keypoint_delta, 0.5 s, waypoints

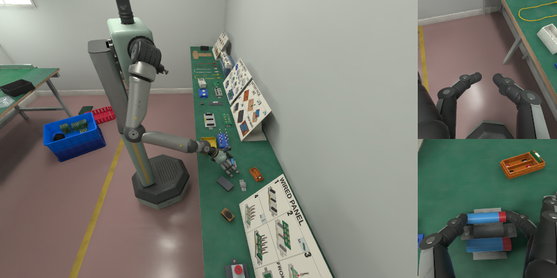R 172 853 673, 76 65 8, 10 0 -100, 60, tips 0 -41 145, 23 89 140, 0 37 146, -23 89 139. L -390 694 1570, 18 70 69, 96 1 -27, 17, tips 0 18 145, 23 -103 129, 0 -17 147, -23 -103 129. Base. Camera 879, 2 70 72, 100 -3 0

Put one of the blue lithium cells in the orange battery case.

R506480494500500487499500516t500512499i500494503m500482497r500490506 L500500500t500499500i500500501m500500500r500500500 B500500500
